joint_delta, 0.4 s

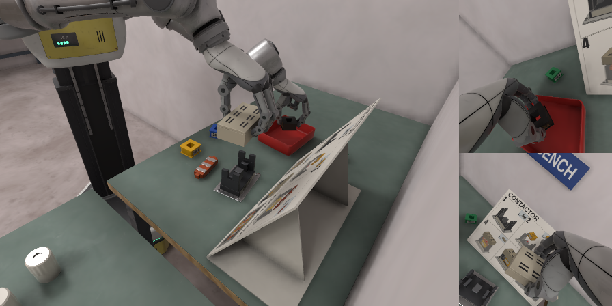R joints 96 8 -61 33 -107 62 -165, 777 181 250, 0 0 -100, 88 48 0, 51, tips 13 16 134, 25 83 135, 7 83 135, -11 84 131. L joints 23 49 -17 107 18 -104 80, 611 499 71, 0 0 -100, -52 -85 0, 42, tips 14 -20 134, 26 -79 135, 7 -79 135, -11 -47 60. Torso joints 740. Camera 1140 -105 515, -66 46 -60, 55 84 4

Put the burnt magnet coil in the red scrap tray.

R500501500501500500501485t501539490i499481496m500487496r501494499 L476483481471470545508485t502471493i498514497m499513496r500500500
